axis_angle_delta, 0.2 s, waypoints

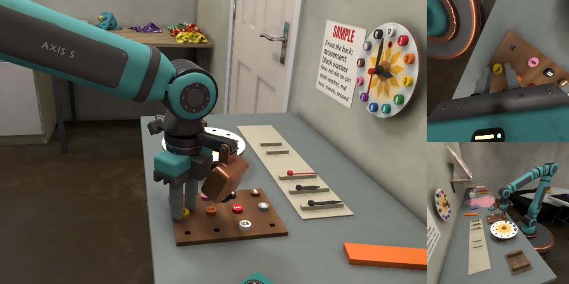R 432 31 23, 0 1 -100, 78 63 1, 30. Base. Camera 288 -531 414, 30 86 -41, 95 -31 5

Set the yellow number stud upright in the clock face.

position: -0.1 0.0 -0.5; gripper: 1.1
base: 0.0 0.0 0.0
